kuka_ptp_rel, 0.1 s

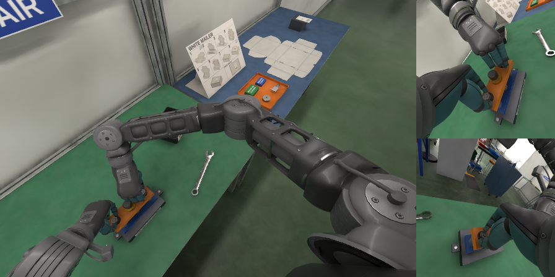R joints 72 25 -80 77 110 -90 -94, 485 -54 116, 0 1 -100, -81 59 0, 10, tips 15 29 125, 15 65 125, 6 43 74, -10 40 66. L joints 76 45 -92 117 52 -54 41, 484 54 116, 0 1 -100, -76 65 1, 11, tips 15 -28 125, 15 -66 126, 7 -43 73, -10 -40 66. Torso joints 399. Base. Camera 204 -55 701, 35 -43 -83, -78 -63 0

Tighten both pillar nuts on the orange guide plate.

R: PTP_REL {A1 1.09, A2 -3.63, A3 -1.47, A4 -3.25, A5 -1.70, A6 -6.09, A7 -9.67}
R: GRIP(9.9)
L: PTP_REL {A1 -1.44, A2 -2.71, A3 0.85, A4 0.60, A5 -5.11, A6 -8.91, A7 11.92}
L: GRIP(10.6)
L: SET_middle({middle_x 0.0, middle_y -0.9, middle_z 1.7})
